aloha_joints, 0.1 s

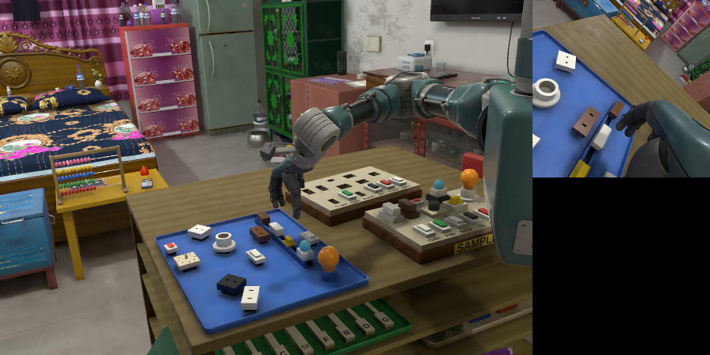R joints 87 59 -93 124 50 -98 106, 494 -233 95, 0 -1 -100, 73 -69 1, 62, tips 15 8 124, 24 85 126, 6 85 125, -10 40 66, -21 39 60. Torso joints 593. Base. Camera 190 749 528, 32 -89 -33, -95 -32 -6
[1.514, 1.034, -1.616, 2.159, 0.869, -1.716, 1.857, 0.64, 0.015, 0.008, 0.124, 0.024, 0.085, 0.126, 0.006, 0.085, 0.125, -0.010, 0.040, 0.066, -0.021, 0.039, 0.060, 0.593, 0.000, 0.000, 0.000]

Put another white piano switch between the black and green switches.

[1.483, 0.855, -1.604, 2.061, 0.863, -1.763, 1.924, 0.64, 0.016, 0.009, 0.124, 0.024, 0.085, 0.126, 0.006, 0.086, 0.125, -0.010, 0.040, 0.066, -0.021, 0.039, 0.060, 0.593, 0.000, 0.000, 0.000]
